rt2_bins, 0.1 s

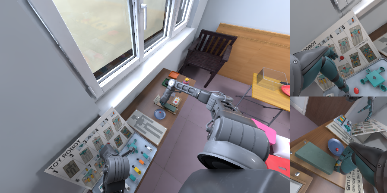R 340 -559 32, 11 0 -99, 5 100 1, 2, tips 14 34 124, 16 58 125, 7 45 62, -10 43 56. L 389 -17 179, 0 0 -100, -100 0 0, 96, tips 15 12 123, 21 -106 124, 4 -106 125, -13 -107 122. Base. Camera 202 -61 812, 34 -49 -80, -82 -57 0

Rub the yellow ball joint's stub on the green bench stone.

0 130 126 129 128 132 130 255 128 127 128 128 128 128 128 128 128 128 128 128 128 128 128 128 128 128 0 128 128 128 128 128 128 128 128 128 128 128 128 128 128 128
